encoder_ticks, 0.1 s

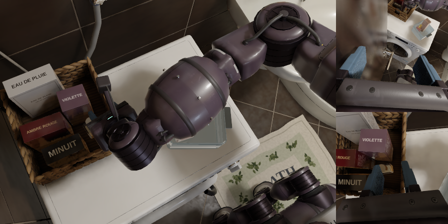R joints 15 73 -22 93 -150 89 101, 497 -665 1005, 8 -69 -72, -99 -11 0, 37. L joints 140 61 -109 143 41 -21 -88, 369 -34 1335, 37 -75 -55, -91 -40 -8, 94. Torso joints 309. Camera 527 -451 1643, -24 -22 -94, -87 49 11
2217,2879,1792,3102,339,3058,3192,37,3641,2739,803,3678,2517,1809,1048,94,309

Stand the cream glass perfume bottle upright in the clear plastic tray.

2273,2848,1766,3018,313,3022,3153,37,3641,2739,804,3678,2517,1809,1048,94,309
